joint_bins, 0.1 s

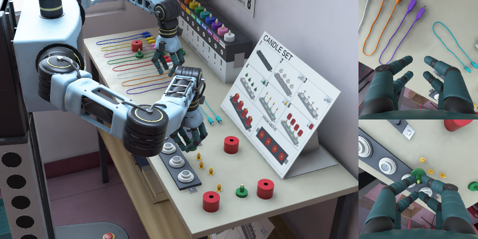R joints 80 50 -91 118 79 -84 104, 406 -156 79, 1 1 -100, 81 -58 1, 7, tips 19 -10 131, 19 12 130, -19 6 128, -19 -6 128. L joints 82 68 -88 123 -96 87 19, 396 244 111, 0 0 -100, 80 -60 0, 21, tips 19 19 131, 19 -19 131, -19 -19 131, -19 18 131. Torso joints 679. Base. Camera 207 -1400 1015, 11 82 -56, 99 -14 0

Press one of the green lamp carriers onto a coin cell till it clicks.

124 131 126 133 123 130 138 0 128 128 128 128 128 128 128 128 128 128 128 128 128 128 128 128 128 128 128 49 128 128 128 128 128 128 128 128 128 128 128 128 128 128 128 128
